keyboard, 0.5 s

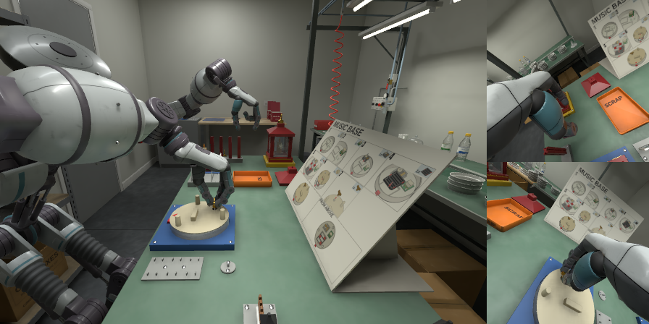R -76 283 538, 7 100 0, 100 -7 5, 0, tips 21 48 153, 34 66 155, 10 68 154. L 16 148 950, 1 100 0, -100 1 -3, 31, tips 21 -22 153, 22 -93 155, 9 -54 93. Camera 346, 0 31 95, 100 -1 0

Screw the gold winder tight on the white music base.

R> f3 e39 L> x1
